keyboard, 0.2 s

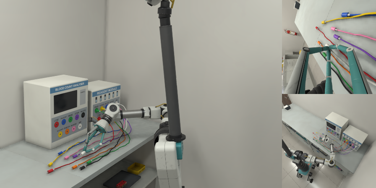R -269 711 1575, -44 61 -66, 34 79 51, 1, tips 0 -5 198, 7 1 199, -7 3 199. Base. Camera 1660, 1 23 97, 100 -6 0

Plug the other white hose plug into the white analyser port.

> d4 f10 w4 q1 x1
